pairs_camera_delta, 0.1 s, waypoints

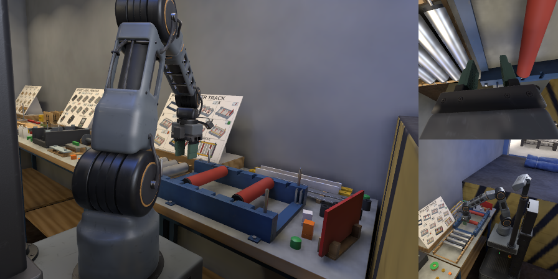R -79 47 826, -6 98 17, 80 14 -59, 44. Base. Camera 299, 6 -98 -17

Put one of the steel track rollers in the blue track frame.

position x=-77 y=-9 z=+55 rotation rx=+0.4 ry=+0.0 rz=+0.2 | base forward=+0 left=+0 turn_left=+0.0
